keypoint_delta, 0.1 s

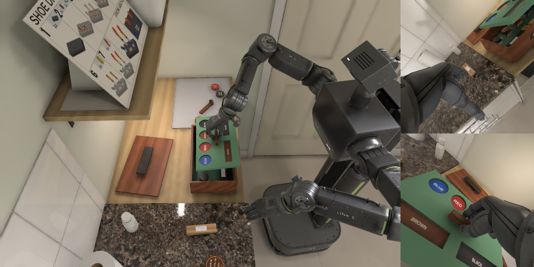R 40 905 709, 12 99 -7, -99 12 -2, 7, tips 12 29 104, 21 48 106, 4 48 105, -9 36 47, -19 36 43. L 187 898 369, 0 100 0, 99 0 -11, 81, tips 13 10 103, 18 -89 104, 3 -90 105, -11 -90 102, -24 -88 86. Base. Camera 1088, -2 78 63, 100 3 0

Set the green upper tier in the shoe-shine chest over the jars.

R508516479494499497508498497t502517494i498492497m500491496r500500500l500500500 L500500500500500500500500500 B500500500
